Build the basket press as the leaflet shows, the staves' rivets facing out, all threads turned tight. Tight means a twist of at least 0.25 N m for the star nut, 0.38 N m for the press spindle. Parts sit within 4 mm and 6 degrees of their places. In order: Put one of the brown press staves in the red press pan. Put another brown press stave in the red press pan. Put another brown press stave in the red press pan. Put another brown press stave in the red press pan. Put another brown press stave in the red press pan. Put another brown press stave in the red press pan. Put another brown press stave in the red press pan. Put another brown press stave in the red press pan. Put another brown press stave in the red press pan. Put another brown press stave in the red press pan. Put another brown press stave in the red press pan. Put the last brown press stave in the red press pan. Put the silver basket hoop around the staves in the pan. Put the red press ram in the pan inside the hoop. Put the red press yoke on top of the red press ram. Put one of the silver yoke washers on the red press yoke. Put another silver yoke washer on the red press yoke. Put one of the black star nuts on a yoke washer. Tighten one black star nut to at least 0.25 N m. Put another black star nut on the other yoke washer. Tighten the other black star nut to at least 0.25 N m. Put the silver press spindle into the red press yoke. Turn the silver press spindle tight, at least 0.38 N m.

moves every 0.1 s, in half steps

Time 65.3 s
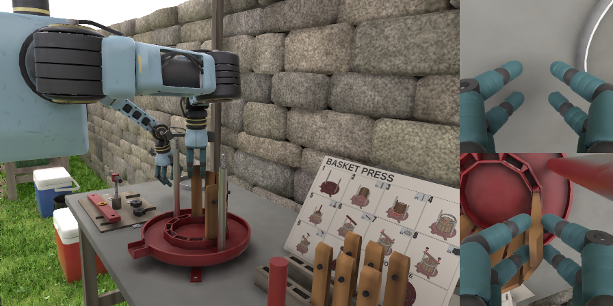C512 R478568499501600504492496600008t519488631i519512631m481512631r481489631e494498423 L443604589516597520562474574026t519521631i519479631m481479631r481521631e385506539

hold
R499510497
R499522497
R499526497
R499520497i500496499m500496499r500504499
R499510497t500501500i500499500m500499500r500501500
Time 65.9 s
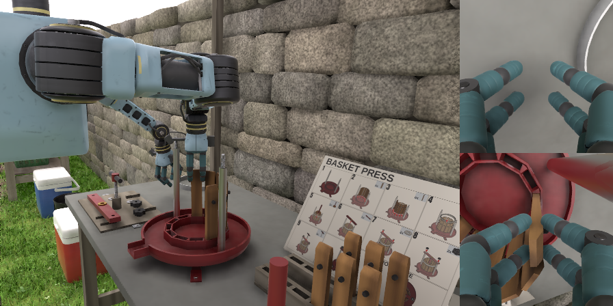C512 R478572499501600504492496600008t519488631i519512631m481512631r481489631e494500424 L443604589516597520562474574026t519521631i519479631m481479631r481521631e385506539

Rt500499500i500501500m500501500r500499500
Rt500497500i500503500m500503500r500497500
Rt500495500i500505500m500505500r500495500
R499500497
Rr500496500
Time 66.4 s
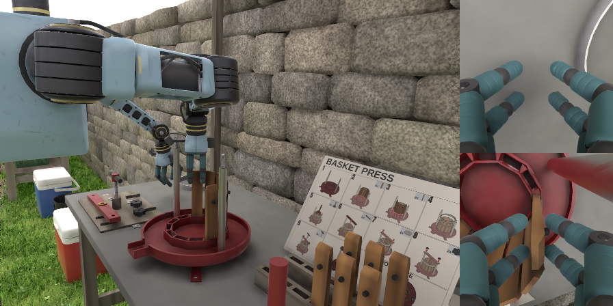C512 R478572499501600504492496600017t519483631i519517631m481516631r481484632e494501424 L443604589516597520562474574026t519521631i519479631m481479631r481521631e385506539

hold
R500496496t500499500
R499486493
R500470491
R500438491
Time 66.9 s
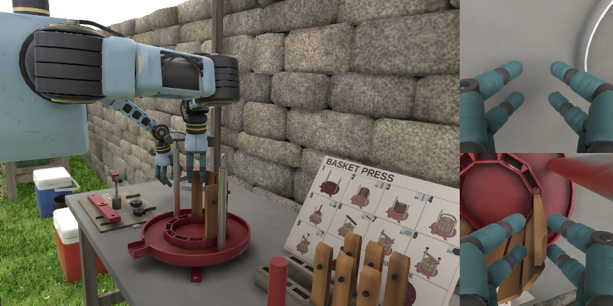C512 R478571499501600504492496600019t519482631i519518631m481518632r481482632e494500423 L443604589516597520562474574026t519521631i519479631m481479631r481521631e385506539

R509412489500504500500
R539418467499512502500
R578444441497524501500
R614476413497534501500
R633496396497540501500
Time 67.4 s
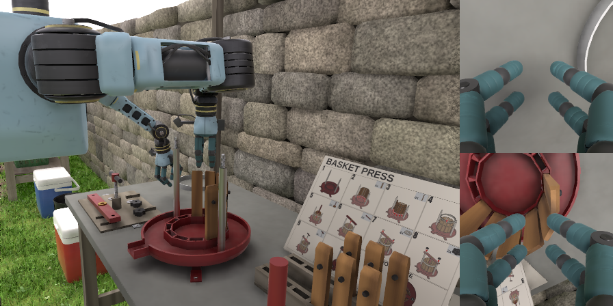C512 R488558492501600504503496600020t519482631i519518631m481518632r481482632e502493414 L443604589516597520562474574026t519521631i519479631m481479631r481521631e385506539

R640506387497544501500
R639512381497544501500
R637514376497544501500e543496384
R632516373497544501500
R632516370497546501500
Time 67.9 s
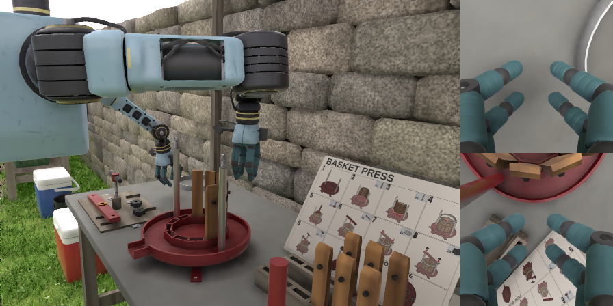C512 R516560468501600503533497594020t519482631i519518631m481518632r481482632e513492390 L443604589516597520562474574026t519521631i519479631m481479631r481521631e385506539

R630518369497546501500
R630520369497544501500
R630522369497544501500
R630522369498544499500
R627522370498544499500
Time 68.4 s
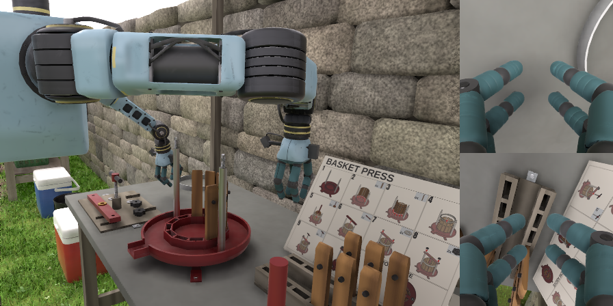C512 R542564441500600501561499579020t519482631i519518631m481518632r481482632e515494370 L443604589516597520562474574026t519521631i519479631m481479631r481521631e385506539

R624522371498544499500
R620522375497542501500
R599518395498534499500
R574512422498526499500e499502497
R542506455
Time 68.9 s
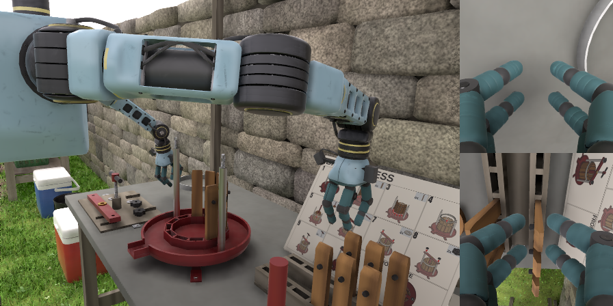C512 R565568418499600500580500560020t519482631i519518631m481518632r481482632e514497362 L443604588516597520562474574026t519521631i519479631m481479631r481521631e385506539

hold
R505500491
hold
hold
hold
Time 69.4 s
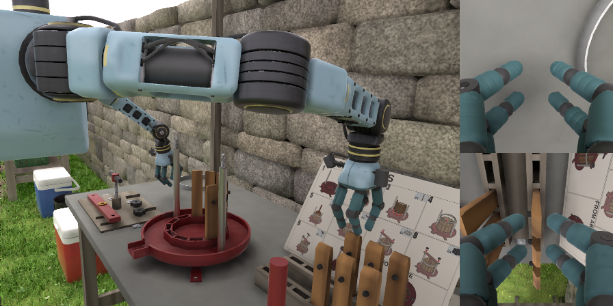C512 R567569415500600500582500558020t519482631i519518631m481518632r481482632e514496362 L443604589516597520562474574026t519521631i519479631m481479631r481521631e385506538

hold
R497498501
R496498502
hold
hold
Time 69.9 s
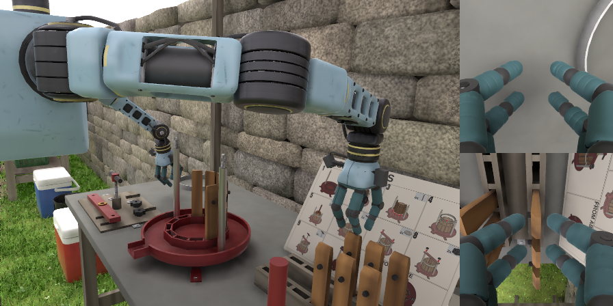C512 R567569416500600500581500558020t519482631i519518631m481518632r481482632e514496363 L443604589516597520562474574026t519521631i519479631m481479631r481521631e385506538

hold
hold
hold
hold
R498516499500502500500
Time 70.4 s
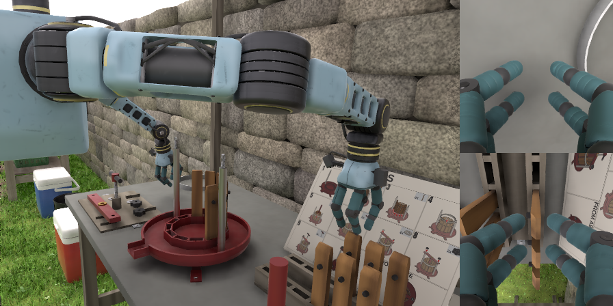C512 R567569416500600500581500558020t519482631i519518631m481518632r481482632e514496363 L443604589516597520562474574026t519521631i519479631m481479631r481521631e385506538

R497532498
R497548498
R498554496
R499548497
R498538496t500505500i500494500m500494500r500506500
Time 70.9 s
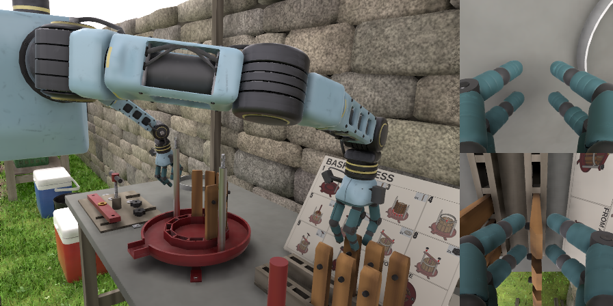C512 R567578416500600500582500557019t519482631i519518631m481518632r481482632e514500365 L443604589516597520562474574026t519521631i519479631m481479631r481521631e385506538

hold
R497510498t500505500i500494500m500494500r500506500
R498502499t500505500i500494500m500494500r500506500
Rt500505500i500494500m500498500r500502500
Rt500502499i500496498m500495498r500505498
Rt500503498i500494497m500493497r500507497
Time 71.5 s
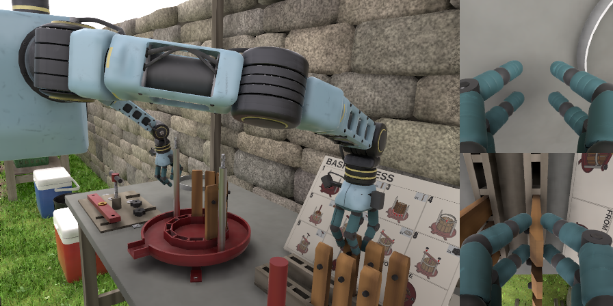C512 R567580416500600500582500557007t519488632i519512632m481512632r481488632e514501365 L443604589516597520562474574026t519521631i519479631m481479631r481521631e385506538

hold
R498496499
R498480499i500495498
R498456499
R497422498
R488400500500504500500
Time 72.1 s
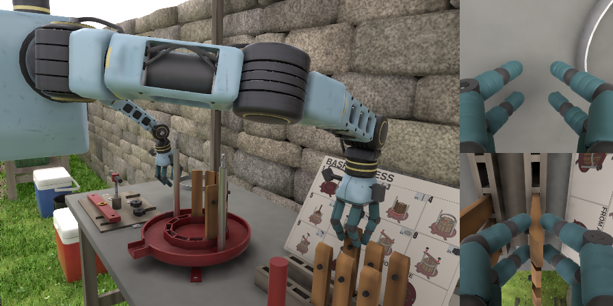C512 R567575416500600500582500557007t519488631i519511631m481512632r481488632e514499364 L443604589516597520562474574026t519521631i519479631m481479631r481521631e385506538

R453404510500516500500
R411426523501530503500
R368452533501544503500
R341470541500552504500
R327482544500558504500e492486474
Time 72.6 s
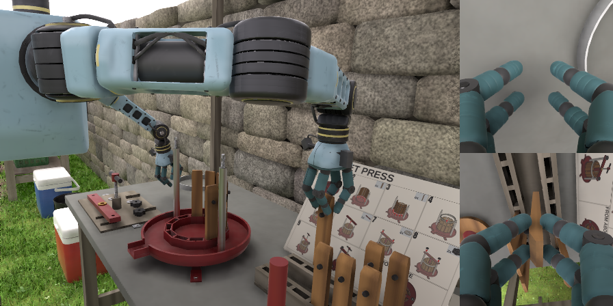C512 R550560421500600500592500539007t519488631i519511631m481512632r481488632e512493355 L443604588516597520562474574026t519521631i519479631m481479631r481521631e385506538

R321490548500560504500e498490492
R320494549500562504500e501490505
R318494553500562504500e507492527
R320496557501562505500e512494548
R323494560501560505500e515496566
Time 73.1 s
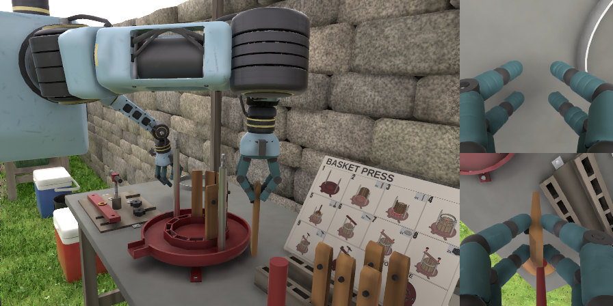C512 R514559432499600501600501498007t519488631i519511631m481512632r481488632e512491356 L443604588516597520562474574026t519521631i519479631m481479631r481521631e385506539

R324494563501560505500e515496591
R329496570501562505500e513494611
R351498588501562505500e505494632
R379502611502562504500
R415506638502562504500
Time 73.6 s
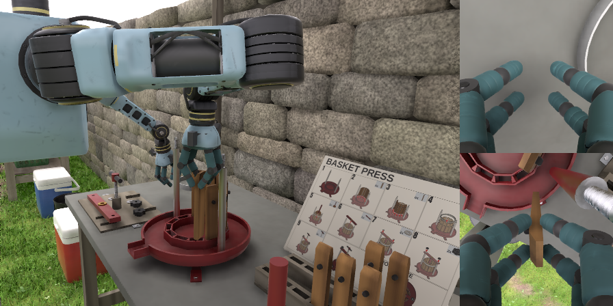C512 R483558449498600502590503456007t519488631i519511631m481512632r481488632e514489379 L443604589516597520562474574026t519521631i519479631m481479631r481521631e385506539

R441510660504562505500
R457512673505560503500
R463512670505558503500
R470510642506548501500
R477508604504536500500
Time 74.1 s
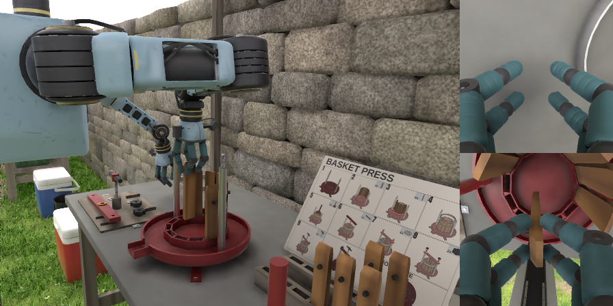C512 R474560482498600503565504424007t519488631i519511631m481512632r481488632e505493410 L443604589516597520562474574026t519521631i519479631m481479631r481521631e384506539

R486508561504522500500
R493508528
hold
R499504502
hold
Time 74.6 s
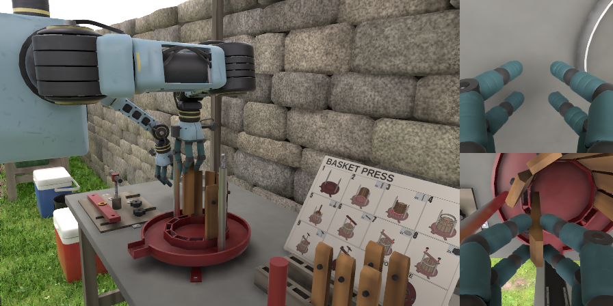C512 R473562490498600505558505418007t519488631i519511631m481512632r481488632e501494416 L443604589516597520562474574026t519521631i519479631m481479631r481521631e384506539

hold
hold
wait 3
R501498494
hold
hold
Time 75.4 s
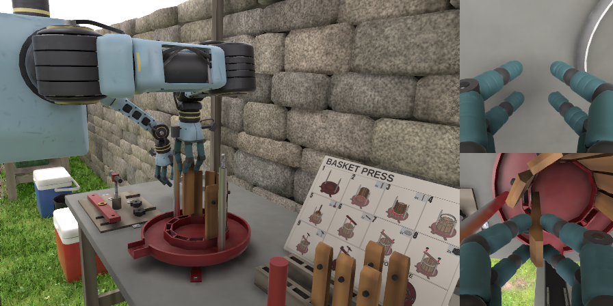C512 R473562490498600505558506419007t519488631i519511631m481512632r481488632e501495416 L443604589516597520562474574026t519521631i519479631m481479631r481521631e384506539

hold
hold
R488500509
R479504520500502500500
R475504527
R477506524
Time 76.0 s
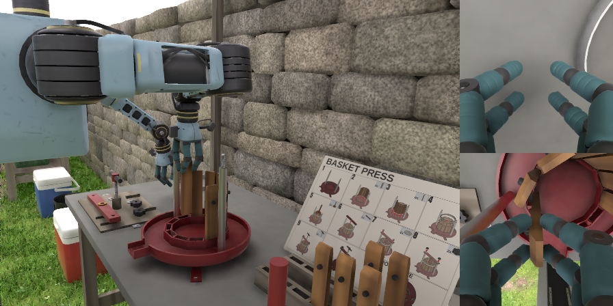C512 R471562493498600505557505418007t519488631i519511631m481512632r481488632e499495419 L443604589516597520562474574026t519521631i519479631m481479631r481521631e384506539

R485512514
R493520505
R498528499
R499530497
R499522497
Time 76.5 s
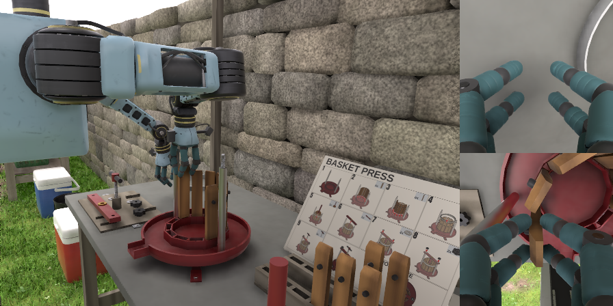C512 R469567495498600505557505418007t519488631i519511631m481512632r481488632e497498421 L443604589516597520562474574026t519521631i519479631m481479631r481521631e385506539

hold
hold
hold
hold
R498510499
R497522501498500499500
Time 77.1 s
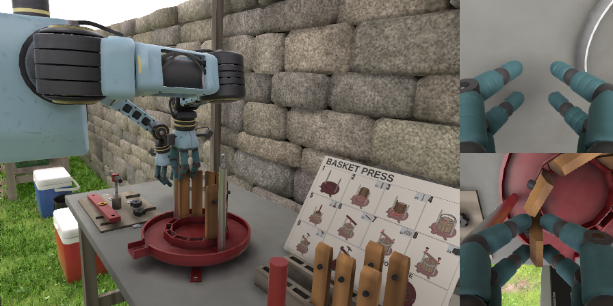C512 R469569495498600505557506418007t519488631i519511631m481512632r481488632e496498421 L443604589516597520562474574026t519521631i519479631m481479631r481521631e384506539

R496524500
R498520499498500499500t500502500i500496499m500495498r500505498
Rt500501499i500499499m500498499r500502499
R499504497t500499500i500501500m500501500r500499500
Rt500497500i500503500m500503500r500497500
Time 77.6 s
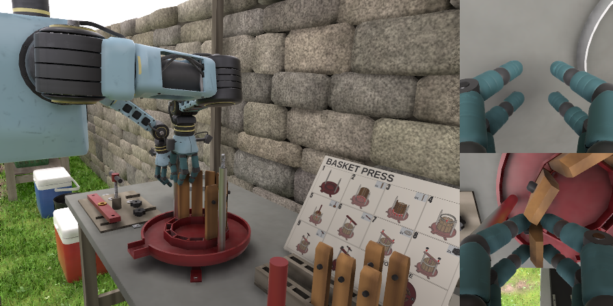C512 R469572495498600504557504418008t519487631i519512631m481512632r481487632e495500422 L443604589516597520562474574026t519521631i519479631m481479631r481521631e384506539

Rt500495500i500505500m500505500r500495500
Rt500494500i500506500m500506500r500494500
Rt500497500i500504500r500496500
Rm500502499r500499499
hold
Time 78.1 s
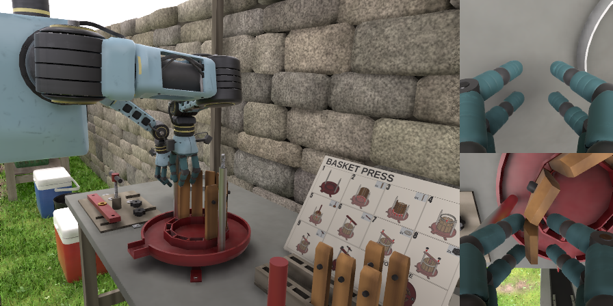C512 R469573495498600504557504418020t519482631i519518631m481519632r481481632e495500422 L443604589516597520562474574026t519521631i519479631m481479631r481521631e384506539

R501490494
R502474492
R505440491
R510410487500502500500
R529402473500508500500
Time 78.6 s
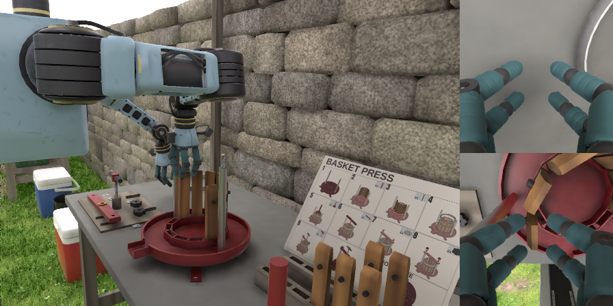C512 R469565495498600504557505418020t519482631i519518631m481518631r481482631e497497421 L443604589516597520562474574026t519521631i519479631m481479631r481521631e384506539

R555410456498516499500
R595442442497532501500
R627472434497546501500
R647496427497556501500
R653506421498562499500
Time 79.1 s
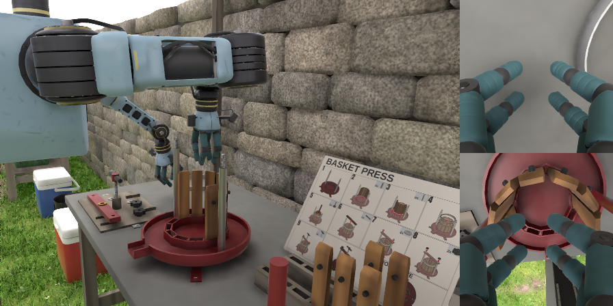C512 R488554484499600504537504407020t519482631i519518631m481518631r481482631e506491407 L443604589516597520562474574026t519521631i519479631m481479631r481521631e385506539

R645512410498564499500e542498406
R635514397498564499500e537498399
R618516381497564501500e531496393
R606520367496564500500e524502385
R596524356497564501500
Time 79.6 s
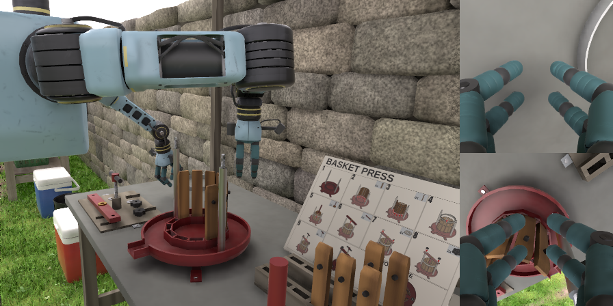C512 R515557463500600503492503400020t519482631i519518631m481518631r481482631e514490385 L443604589516597520562474574026t519521631i519479631m481479631r481521631e385506539

R590528351497562501500
R584528348497562501500
R583530347497562501500
R581530346497564501500
R581530346497564501500
